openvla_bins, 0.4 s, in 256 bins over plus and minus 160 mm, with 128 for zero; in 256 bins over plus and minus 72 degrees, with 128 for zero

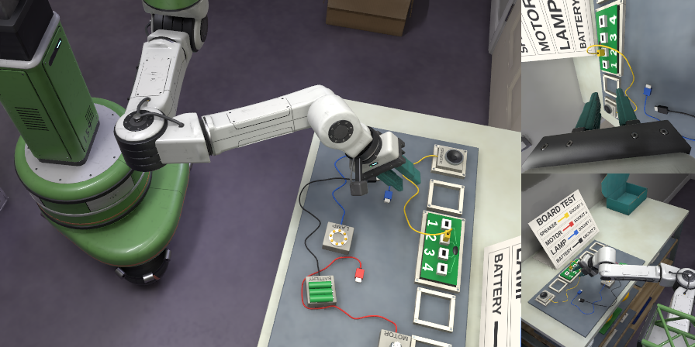R 288 12 1107, 71 46 53, -70 35 63, 30. Camera 1075, -2 -54 -84

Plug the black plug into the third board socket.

114 112 145 182 155 168 89
